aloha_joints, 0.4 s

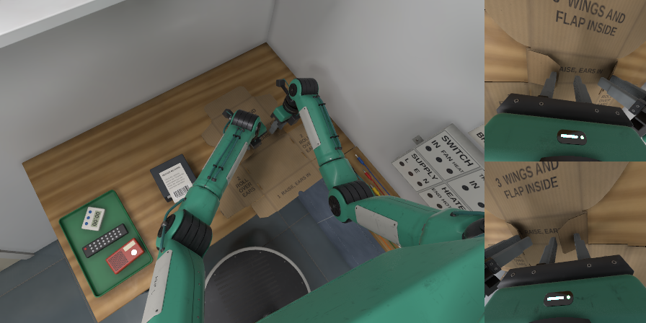R joints 23 4 8 69 16 -97 -20, 604 -283 893, -5 27 -96, 20 -94 -28, 35. L joints 40 -11 -59 48 37 -67 59, 584 -173 893, 5 -26 -96, 20 -94 26, 36. Torso joints 905. Camera 241 116 1839, 29 -22 -93, -42 -90 8
[0.701, -0.198, -1.033, 0.834, 0.645, -1.172, 1.037, 0.33, 0.400, 0.066, 0.145, 1.197, 0.271, -1.688, -0.343, 0.32, 0.905]

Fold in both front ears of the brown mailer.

[0.639, -0.028, -1.054, 1.262, 0.616, -1.440, 1.197, 0.33, 0.349, 0.134, 0.185, 1.404, 0.265, -1.837, -0.366, 0.36, 0.904]
